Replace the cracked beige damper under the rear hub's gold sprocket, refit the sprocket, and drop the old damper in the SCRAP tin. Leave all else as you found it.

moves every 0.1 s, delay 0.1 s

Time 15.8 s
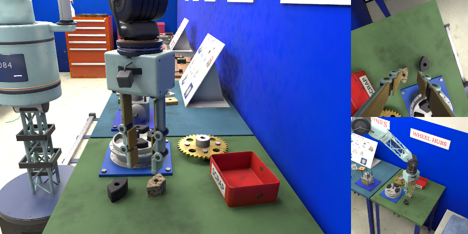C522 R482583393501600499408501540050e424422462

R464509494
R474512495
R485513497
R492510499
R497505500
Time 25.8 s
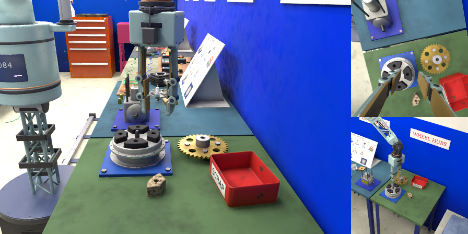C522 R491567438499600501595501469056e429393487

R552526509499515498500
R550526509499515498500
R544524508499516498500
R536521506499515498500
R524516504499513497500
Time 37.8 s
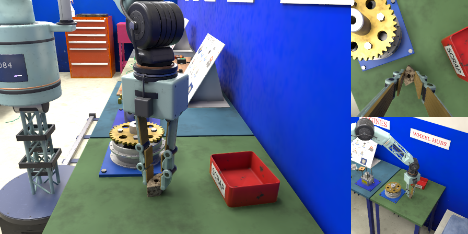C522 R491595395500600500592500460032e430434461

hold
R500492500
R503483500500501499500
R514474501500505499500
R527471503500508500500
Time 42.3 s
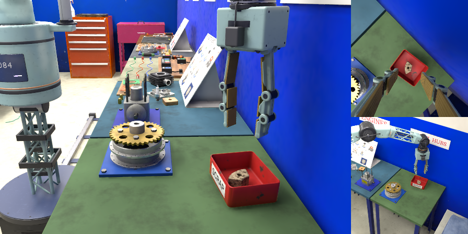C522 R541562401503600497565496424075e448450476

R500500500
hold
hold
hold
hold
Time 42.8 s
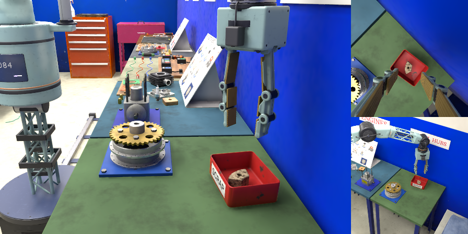C522 R541562401503600497565496424075e448450476

hold
hold
hold
hold
hold
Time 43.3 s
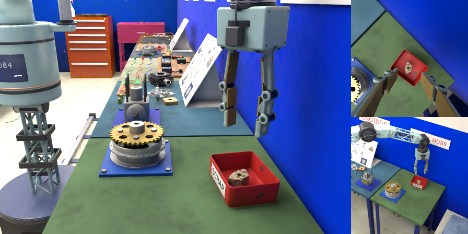C522 R541562401503600497565496424075e448450476

done
